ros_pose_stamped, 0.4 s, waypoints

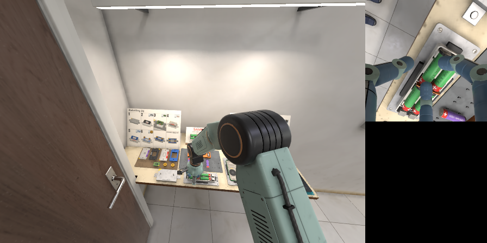R 456 159 42, 1 0 -100, 100 -6 1, 37, tips 0 -27 147, 23 13 147, -23 13 147. Base. Camera 58 212 737, 81 2 -58, 3 -100 0
pose: {position: {x: 0.4561, y: 0.1586, z: 0.0419}, orientation: {x: 0.728, y: 0.686, z: 0.004, w: 0.002}}
gripper: {position: 0.0371}
thumb: {thumb_x: 0.0000, thumb_y: -0.0267, thumb_z: 0.1468}
index: {index_x: 0.0233, index_y: 0.0131, index_z: 0.1470}
middle: {middle_x: -0.0226, middle_y: 0.0133, middle_z: 0.1468}
base: {forward: 0.0000, left: 0.0000, turn_left: 0.000}

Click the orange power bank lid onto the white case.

pose: {position: {x: 0.5092, y: 0.1462, z: 0.0614}, orientation: {x: 0.728, y: 0.686, z: 0.000, w: 0.000}}
gripper: {position: 0.0796}
thumb: {thumb_x: 0.0000, thumb_y: -0.0474, thumb_z: 0.1468}
index: {index_x: 0.0419, index_y: 0.0246, index_z: 0.1470}
middle: {middle_x: -0.0408, middle_y: 0.0247, middle_z: 0.1468}
base: {forward: 0.0001, left: 0.0000, turn_left: 0.000}
